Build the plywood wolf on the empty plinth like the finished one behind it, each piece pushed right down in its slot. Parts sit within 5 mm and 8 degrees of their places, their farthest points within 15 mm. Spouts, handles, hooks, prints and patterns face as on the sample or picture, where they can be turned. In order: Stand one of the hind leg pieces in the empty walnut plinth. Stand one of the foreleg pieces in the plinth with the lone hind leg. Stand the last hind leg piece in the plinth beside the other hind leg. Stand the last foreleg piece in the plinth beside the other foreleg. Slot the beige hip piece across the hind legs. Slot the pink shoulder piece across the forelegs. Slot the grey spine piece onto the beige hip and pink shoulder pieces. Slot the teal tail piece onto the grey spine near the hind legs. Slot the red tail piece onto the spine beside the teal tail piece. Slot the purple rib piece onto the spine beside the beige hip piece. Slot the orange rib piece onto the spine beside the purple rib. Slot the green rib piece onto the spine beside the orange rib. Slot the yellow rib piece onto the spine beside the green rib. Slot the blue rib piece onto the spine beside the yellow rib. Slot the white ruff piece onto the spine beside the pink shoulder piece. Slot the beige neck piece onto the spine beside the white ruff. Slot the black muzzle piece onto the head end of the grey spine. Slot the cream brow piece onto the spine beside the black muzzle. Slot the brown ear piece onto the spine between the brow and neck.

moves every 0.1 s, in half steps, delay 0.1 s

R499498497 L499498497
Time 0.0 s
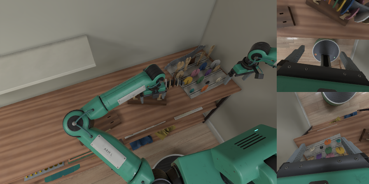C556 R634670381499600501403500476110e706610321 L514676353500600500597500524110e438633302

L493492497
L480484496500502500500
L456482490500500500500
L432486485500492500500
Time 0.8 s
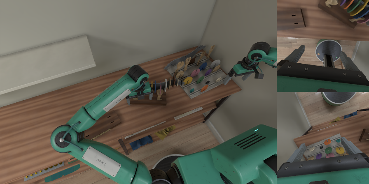C556 R634670381499600501403500476110e706610321 L494673349500600499597500525110e429638289

L478506490
L493518497
L501518498
L501508498
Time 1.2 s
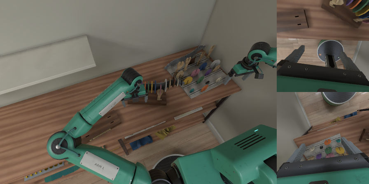C556 R634670381499600501403500476110e706610321 L490676347500600500597500524110e426640283

hold
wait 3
L502496496
hold
hold
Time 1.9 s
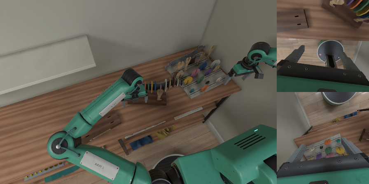C556 R634670381500600501403500476110e706610321 L490676347500600500597500524110e426641283

hold
hold
R503498497500502500500
R508498497501508498500
R512496497503512499500
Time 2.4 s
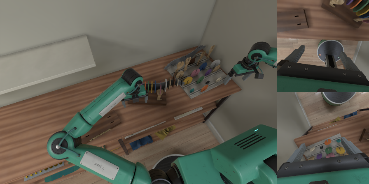C556 R634670381500600501403500478110e706610321 L490676347500600500597500524110e426641283

R514496498503516499500 L499498497
R519494497501520498500
R524494495502526496500
R528494495503530497500
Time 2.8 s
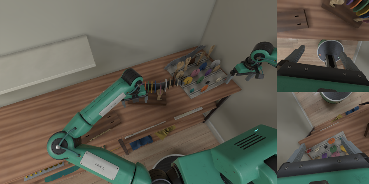C556 R638670381501600502400501491110e707610319 L490676347500600500597500524110e426641283

R531494494504534495500
R536494494504540495500e506492476
R538492493505544498500e508492473
R541492492505546498500
